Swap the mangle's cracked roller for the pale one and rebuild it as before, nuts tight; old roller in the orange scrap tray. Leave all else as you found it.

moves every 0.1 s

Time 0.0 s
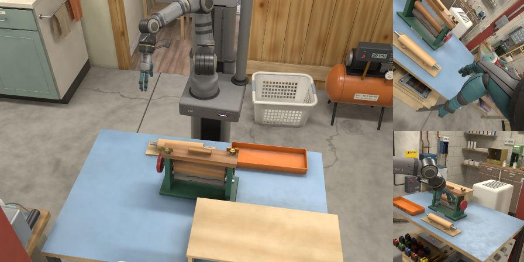C543 R447734576500600500479500402081t513490603i518589604m503590605e502690661

R500500499
B505500501
B518502505
B533503510
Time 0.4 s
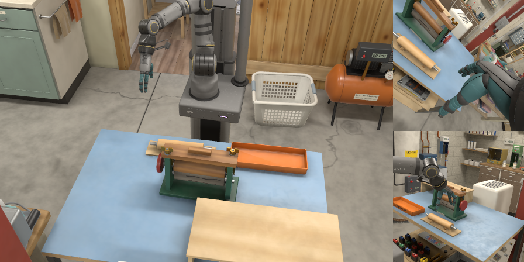C543 R448734571500600499480499402081t513490603i518589604m503590605e501690658

R499501495 B545504513
B549505514
B546505514
B535503511
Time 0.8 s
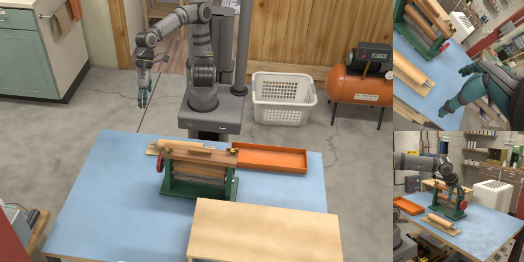C543 R449734548500600500484500401081t513490603i518589604m503590605e499690638

B519501506
hold
hold
hold
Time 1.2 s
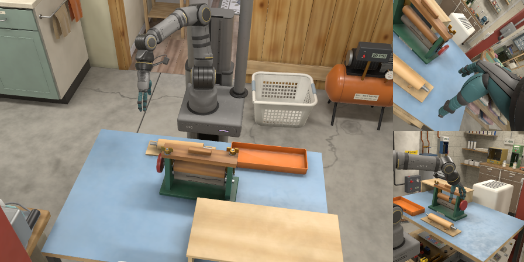C543 R449734546500600500484500401081t513490603i518589604m503590605e498690633

hold
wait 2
R500499499
R500495499e500495500
R499487499e500486500
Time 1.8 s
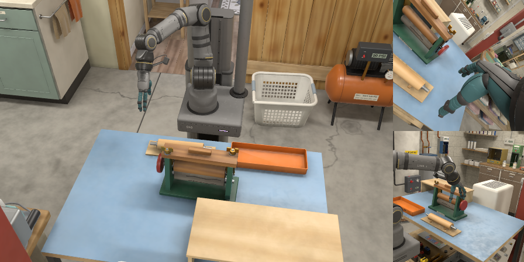C543 R449733545500600500485500401081t513490603i518589604m503590605e498690633

R499477499e500478500
R499470499e500474500
R500468499e500473500
R500469499e500473500
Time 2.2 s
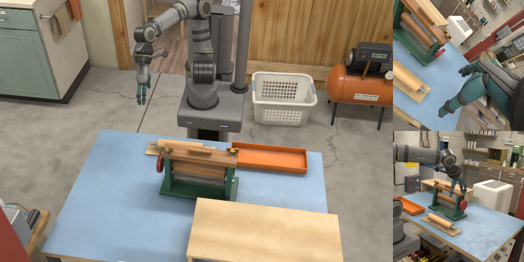C543 R449724545500600500484500401081t513490603i518589604m503590605e498682633

R500472499e500473500
R500475499e500473500
R500480499e500473500
hold
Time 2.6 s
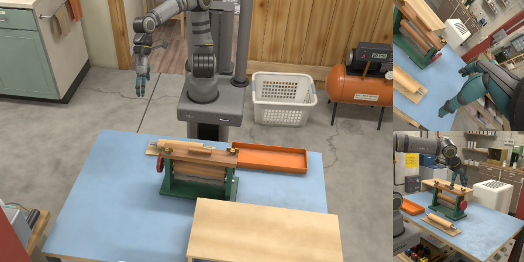C543 R449716545500600500485500401081t513490603i518589604m503590605e498673633

hold
hold
R499499500
hold
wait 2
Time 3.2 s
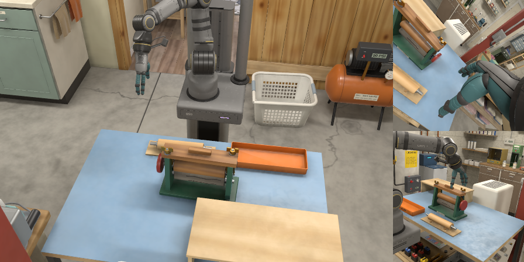C543 R449714546500600500484500401081t513490603i518589604m504590605e498670633

hold
Ri501500500
Rm501500500
Ri502500500m502500500
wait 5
R504497488t500505501i500492501m500494500
R508496476t500511501i500486501m500489500
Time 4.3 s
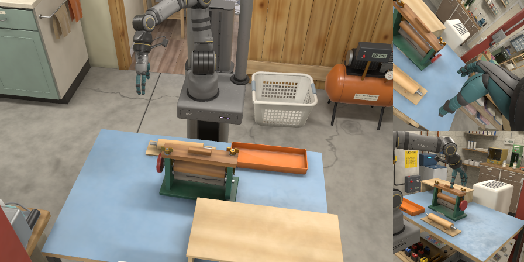C543 R449714544500600500484500401081t513492604i520584605m505586605e498670633

R515500456500501500500t500511501i500487501m500488500
R520506441t500512500i500489500m500488500
R525512429500501500500t500511500i500489500m500488500
R527517424500501500500t500511500i500495500m500489500
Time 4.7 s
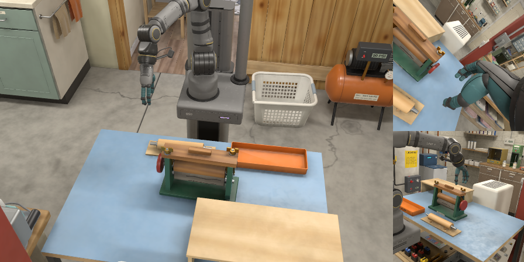C543 R456716525500600501483501401051t513507605i520569606m505571605e497667620

R528521423t500505500i500496500m500495500
R528524423499501500500t500504500i500498500m500496500
R527526424499502500500
R526528428t500510499i500494499m500494499
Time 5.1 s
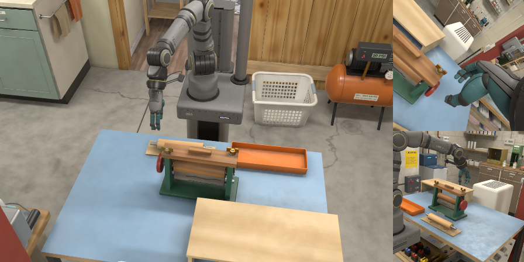C543 R465724499500600501482501402042t513512605i520566606m505566605e500666598

R522528440t500501500i500499500m500499500
R516526455m500501500
R509518474
R504510488i500501500
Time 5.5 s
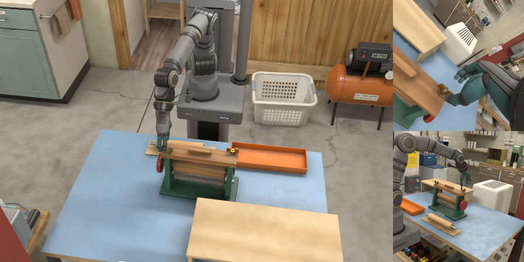C543 R471732485500600501481501402040t513513605i520565606m505565605e503670582

R501503496
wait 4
R499499500
hold
hold
R499505500
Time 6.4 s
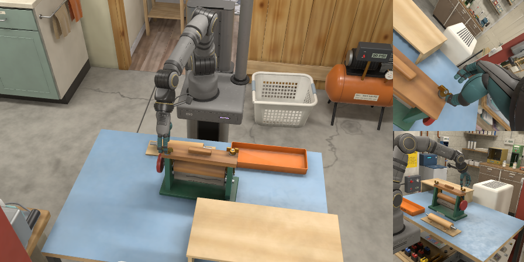C543 R471732484500600500481500402040t513513605i520565606m505566605e503670581

R500510501500501500500
R500513501
R498513500
R490509496
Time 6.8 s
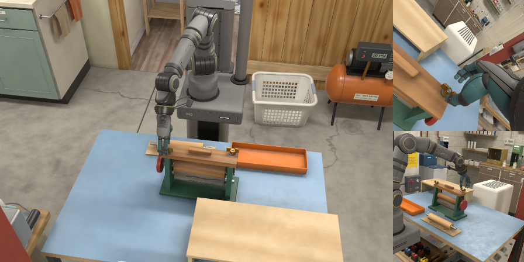C543 R471735485500600500481500402040t513513605i520565606m505566605e503671581

R481504491
R479500482
R485500475
R499500472
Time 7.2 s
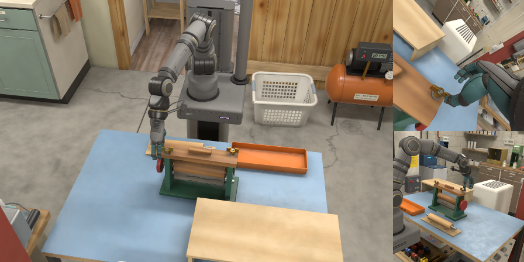C543 R465736480500600500480500402044t513510605i520565606m505566605e501674575

R513500475t499504500
R525500486
R530499500t501505500
R525499515t503505500
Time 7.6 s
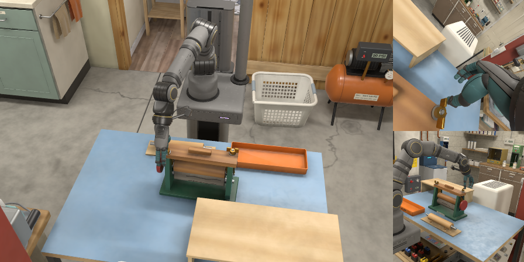C543 R471736474500600500481500402041t510512605i520565606m505566605e503676572

R516499526
R500500530t504500500
R486500527t504497500
R473500515t502495500
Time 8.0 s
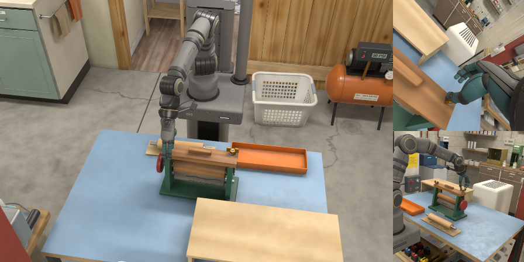C543 R474736482500600500481500402034t515519604i520565606m505566605e504671580

R468500501t500494500
R472499485t497494500
R481500475t494495500
R498500470t494499500
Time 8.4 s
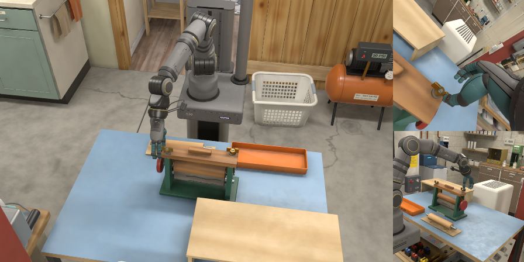C543 R465736480500600500480500402044t516509604i520565606m505566605e501674575

R513500472t495502500
R525500484t497505500
R530500498t499506500
R526499514t502506500
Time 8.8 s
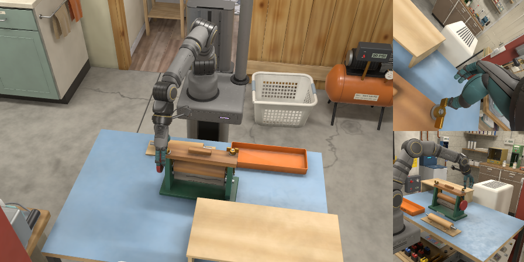C543 R470736474500600500481500402044t508509604i520565606m505566605e503676572

R517499525t504505501
R502500530t506502501
R487500528t506498501
R474500517t504495501e495497506
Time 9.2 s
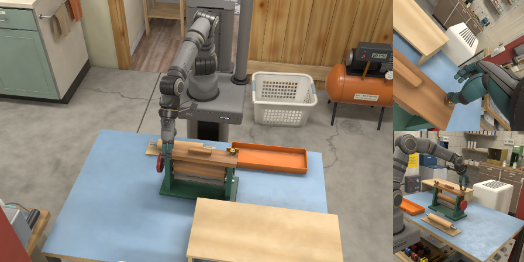C543 R474736482500600500481500402034t514519604i520565606m505566605e504671580

R468500503t501493500
R472499486t498493500
R480500475t495494500
R496500470t493498500
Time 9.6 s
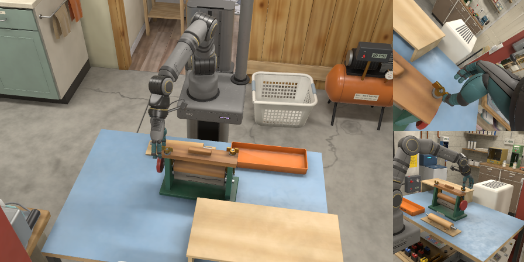C543 R466736482500600500480500402043t518510605i520565606m505566605e502674575

R512500472t494502500
R525500484t496505500
R530499497t499507500
R526499513t502507500
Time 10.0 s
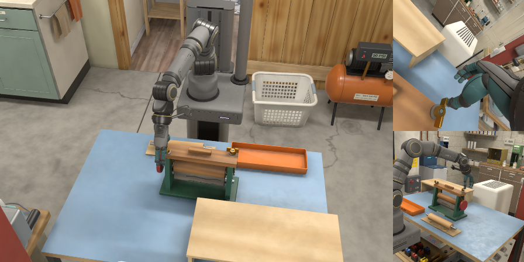C543 R470736474500600500480500402045t508508604i520565606m505566605e504676571

R518499524t505506500
R502500530t506502500
R488500529t506498500
R475501517t504495500
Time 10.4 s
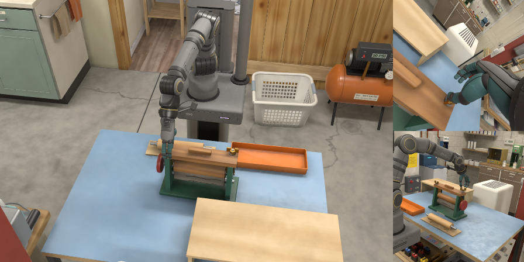C543 R474736482500600500481500402034t514520604i520565606m505566605e505671579

R469500503t501493501
R471500487t498493501
R479500476t495495501
R495500471t494499500
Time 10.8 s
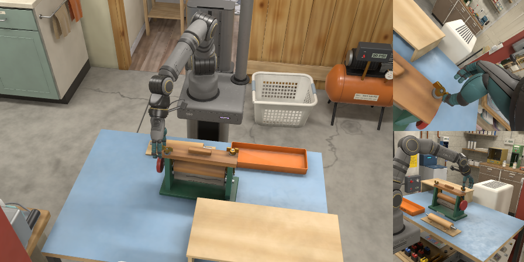C543 R466736481500600500480500402045t517509605i520565606m505566605e502673575

R511500472t494503499
R524500483t496505499
R530500496t499506500
R527499512t502506500
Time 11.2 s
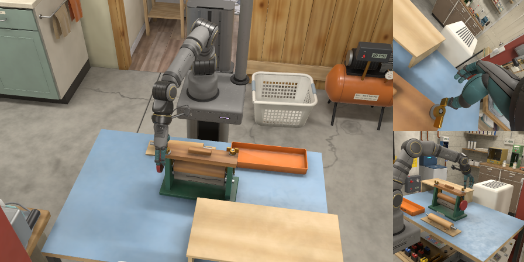C543 R471736474500600500480500402043t507510604i520565606m505566605e504676571

R519499524t505505500
R503500530t506502500
R488500529
R475500518t503496501
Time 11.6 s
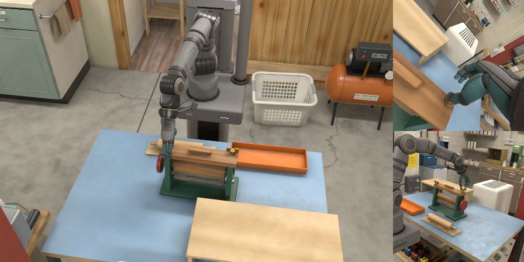C543 R474735482500600500481500402034t514519603i520565606m505566605e505671580

R469500504t501494501
R472500488t498493501
R481500479500498500500e496513475
R495501487500488500500t494498500
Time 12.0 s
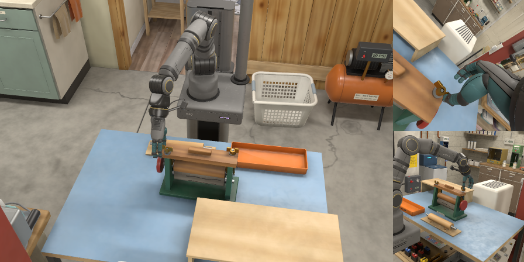C543 R467735482500600500480500402043t518511605i520565606m505566605e502673576

R508503503500476500500t495502500
R516504518499468500500t498502500
R518504523499466500500t500502500
R513503516499475500500
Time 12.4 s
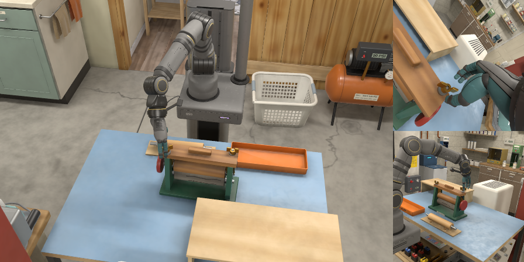C543 R470737484500600500512500401041t512512605i520565606m505566605e499672577

R507501508
hold
R500500501
hold
